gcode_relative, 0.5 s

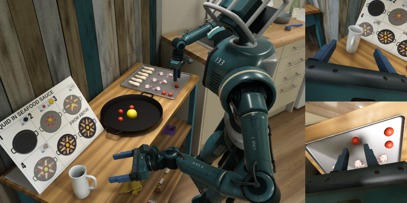R 247 -428 70, 0 0 -100, 46 89 0, 37. L 496 339 135, 97 1 -25, 2 -100 1, 94. Base. Camera 334 1002 871, 3 -83 -56, -100 -4 -1

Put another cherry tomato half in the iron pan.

T1 G91 G1 X-0.6 Y-0.8 Z-46.5
